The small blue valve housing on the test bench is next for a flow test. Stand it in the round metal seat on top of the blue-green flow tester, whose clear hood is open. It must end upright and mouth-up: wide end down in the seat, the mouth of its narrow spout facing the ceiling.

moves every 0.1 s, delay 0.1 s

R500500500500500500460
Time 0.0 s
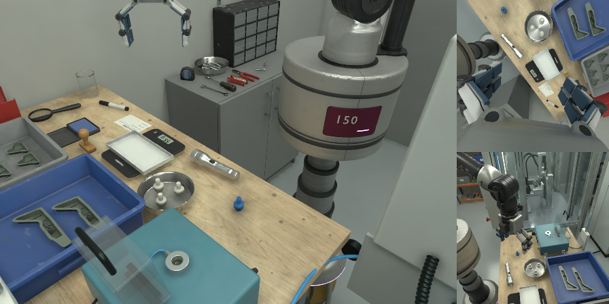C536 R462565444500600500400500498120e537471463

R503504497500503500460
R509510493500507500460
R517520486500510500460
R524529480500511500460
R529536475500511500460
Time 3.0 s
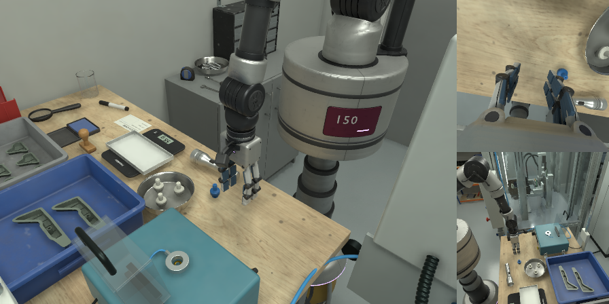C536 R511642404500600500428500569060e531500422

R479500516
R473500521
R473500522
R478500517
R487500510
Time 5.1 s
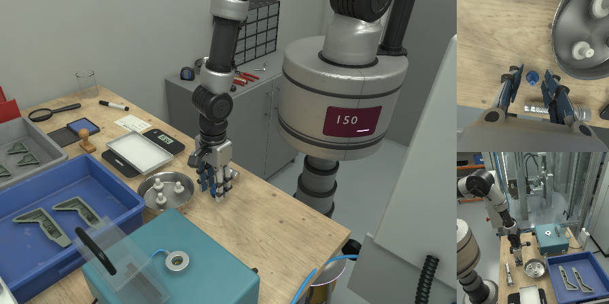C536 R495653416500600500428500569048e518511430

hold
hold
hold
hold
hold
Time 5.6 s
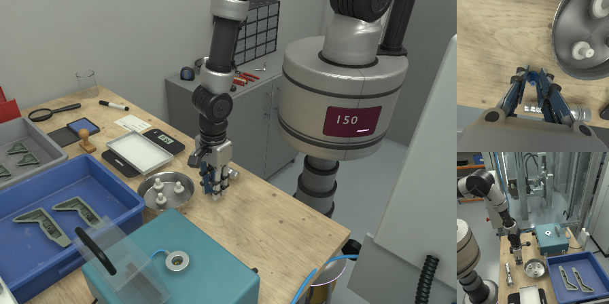C536 R495653416500600500428500569025e518511430

hold
hold
hold
hold
R500491499
R500480497
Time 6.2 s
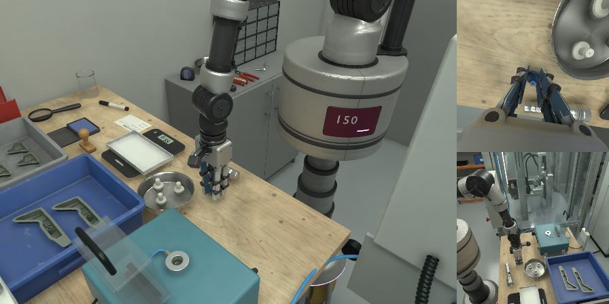C536 R495653416500600500428500569024e518511430

R499464494
R498453492
R497447487
R496447482
R495451473
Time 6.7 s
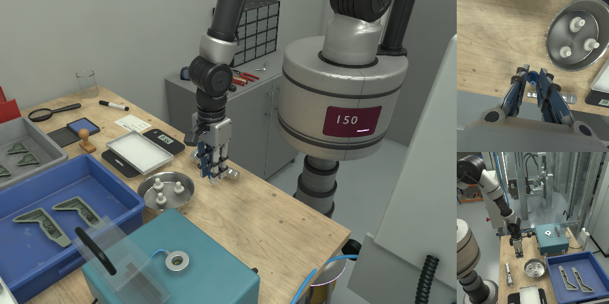C536 R494633412500600500428500569024e524497433

R493456466
R491464457
R490472452
R489482447
R489489444
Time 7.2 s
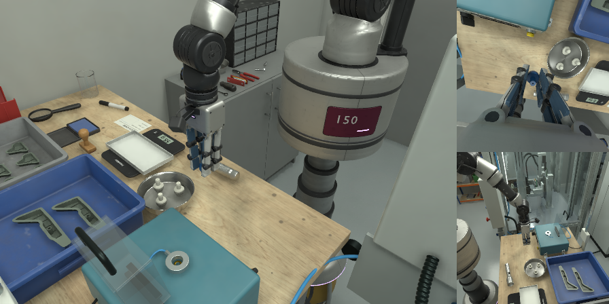C536 R491616396500600501428500569024e533490430

R489496443
R489498443
R489501444
R489501444
R489502445
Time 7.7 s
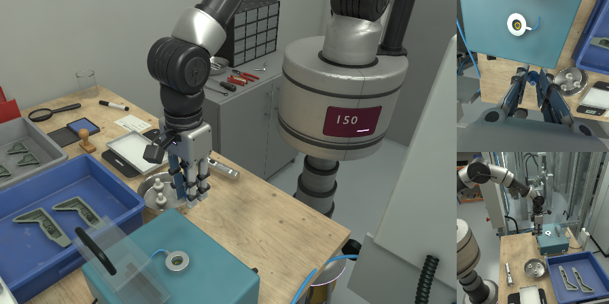C536 R485613366500600501428500569024e533503418

R489504448
R490509456
R492514466
R495516477
R497515487
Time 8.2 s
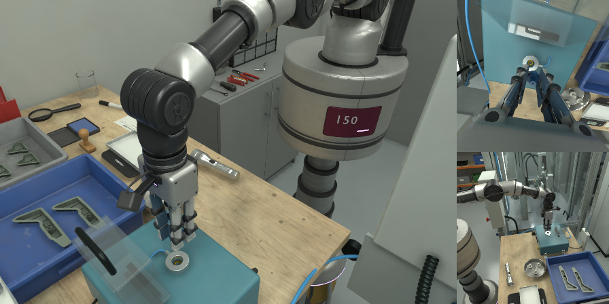C536 R481616345500600501428500569024e531531407

R498510494
hold
R499501499
hold
hold
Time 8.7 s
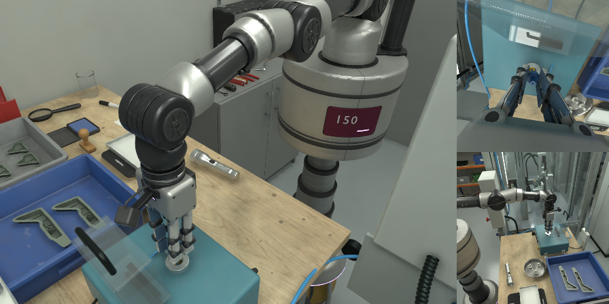C536 R480619343500600500428500569024e531546406

hold
R500500500
R500502500
R501505500e501493501
R501506501
R501506501
R500505500
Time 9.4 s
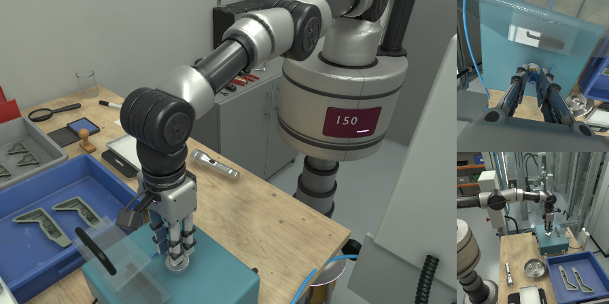C536 R480621343500600500428500569024e531545406

R500506500
R500506500
R500506500
R500506500e501512501
R500506500e501515501
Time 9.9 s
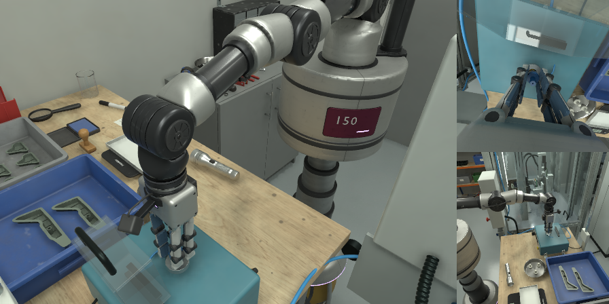C536 R481624343500600500428500569024e532549406

R500507500e501509502
R500507500e501502501
R500506500e501498501
R500504500e501499501
R500500500
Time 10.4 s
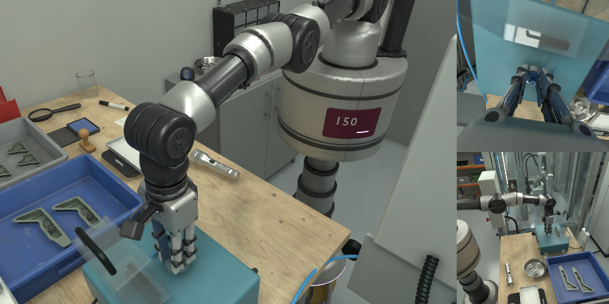C536 R481627343500600500428500569024e532552406

hold
hold
hold
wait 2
R500500500500500500514
hold
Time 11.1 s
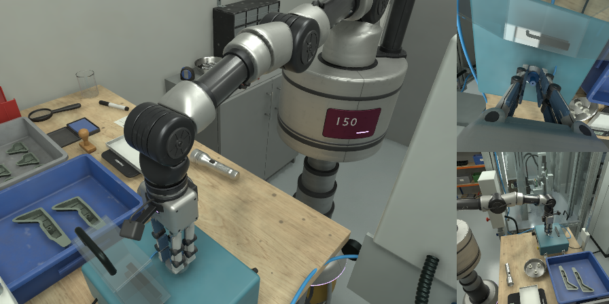C536 R481627343500600500428500569024e532552406

hold
hold
R500499500500500500523
R500492500
R500482500
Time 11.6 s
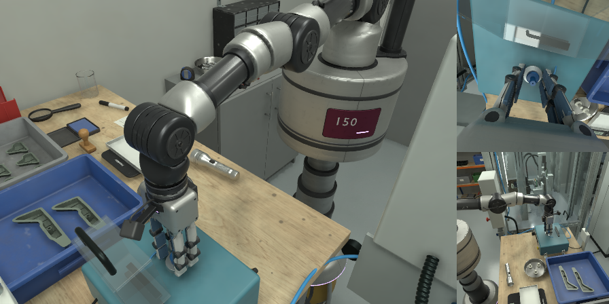C536 R481627343500600500428500569039e532552406

R500468500
R502459502
R505455507
R509457513
R512464517
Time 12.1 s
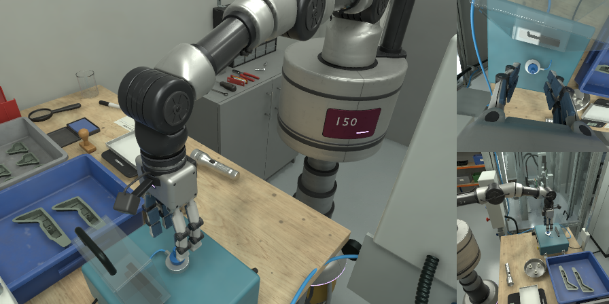C536 R481612344500600500428500569060e532533407

R513473517
R511483514
R507490509
R503495505
hold
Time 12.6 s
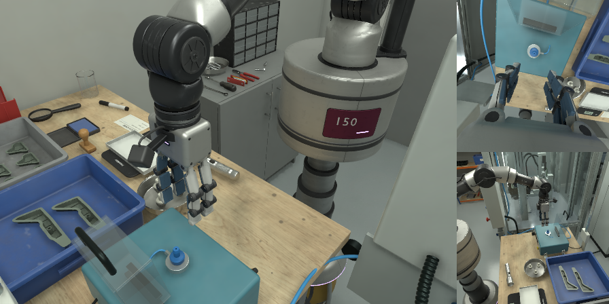C536 R486600351500600500428500569060e536511411

R500500500
hold
hold
hold
hold
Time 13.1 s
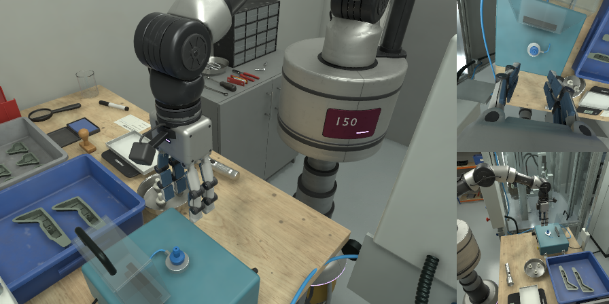C536 R487599351500600500428500569060e536510412

hold
hold
hold
hold
hold
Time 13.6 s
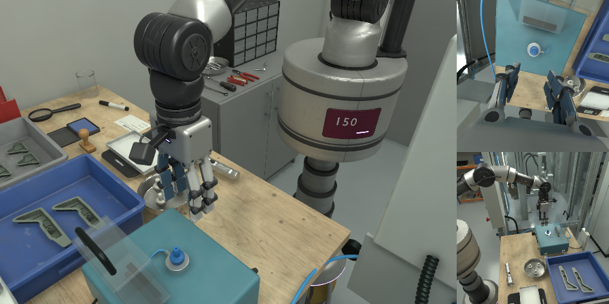C536 R487599351500600500428500569060e536510412

hold
hold
hold
hold
hold
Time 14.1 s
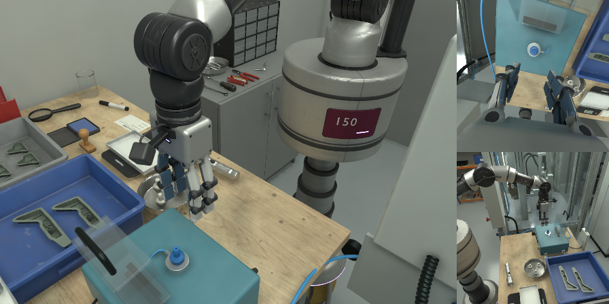C536 R487599351500600500428500569060e536510412

done
